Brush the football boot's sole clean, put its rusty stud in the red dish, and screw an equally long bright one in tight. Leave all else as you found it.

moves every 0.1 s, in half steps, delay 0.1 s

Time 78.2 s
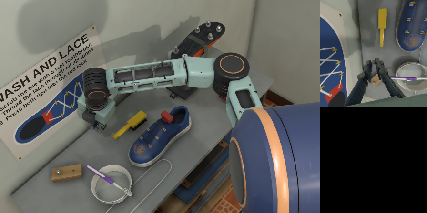C552 R438742423478595520586529457014e538679415

R572466568518480499500e580476503
R572466568518480497500e578480499
R574466568516482495500e574480496
R572466566512482494500e568480492
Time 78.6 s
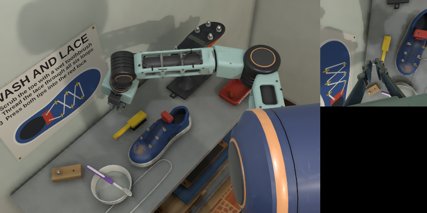C552 R454734438475592529591532474014e556675416

R574464568510482490500e560480490
R576464567506480488500e550486490
R574466566502480488500e540484491
R574466566498480486500e530482491
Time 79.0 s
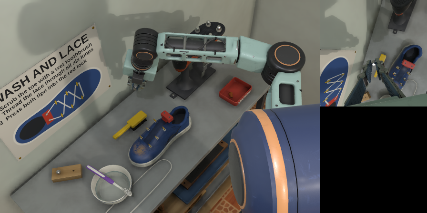C552 R470726453478592531596527490014e570671414

R572466564495482484500e516482493
R572466566491480482500e502482496
R576466567487480480500e488480498
R574468564487480480500e476480501
